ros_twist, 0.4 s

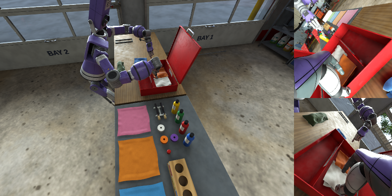R 473 -342 1063, 24 0 -97, 0 100 0, 21, tips 15 22 124, 15 72 126, 7 43 74, -10 40 66. L 511 58 1007, 25 3 -97, 9 99 5, 22, tips 15 -21 124, 15 -72 125, 7 -44 75, -10 -40 66. Base. Camera 262 -1125 1734, 10 64 -76, 98 -18 -2

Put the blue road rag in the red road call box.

right_twist: {linear: {x: 0.000, y: 0.000, z: 0.000}, angular: {x: 0.00, y: 0.00, z: 0.00}}
right_gripper: {position: 0.021}
right_thumb: {thumb_x: 0.000, thumb_y: 0.000, thumb_z: 0.000}
right_index: {index_x: 0.000, index_y: 0.000, index_z: 0.000}
right_middle: {middle_x: 0.000, middle_y: 0.000, middle_z: 0.000}
right_ring: {ring_x: 0.000, ring_y: 0.000, ring_z: 0.000}
left_twist: {linear: {x: -0.069, y: 0.145, z: 0.009}, angular: {x: -0.08, y: 0.00, z: -0.16}}
left_gripper: {position: 0.022}
left_thumb: {thumb_x: 0.000, thumb_y: 0.000, thumb_z: 0.000}
left_index: {index_x: 0.000, index_y: 0.000, index_z: 0.000}
left_middle: {middle_x: 0.000, middle_y: 0.000, middle_z: 0.000}
left_ring: {ring_x: 0.000, ring_y: 0.000, ring_z: 0.000}
cmd_vel: {linear: {x: 0.000, y: 0.000}, angular: {z: 0.000}}
